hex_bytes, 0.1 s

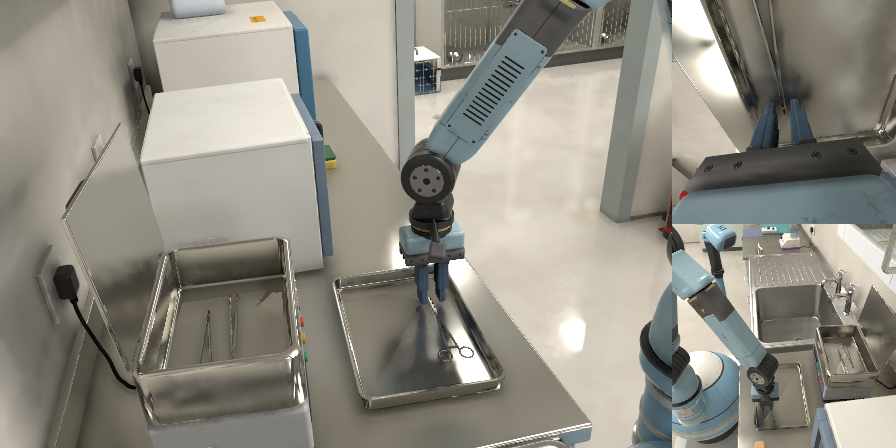R 117 597 840, 0 100 0, -99 0 -14, 20. Camera 623, -3 48 88, 100 7 0

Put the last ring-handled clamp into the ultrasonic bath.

7F77F9818800800800C89
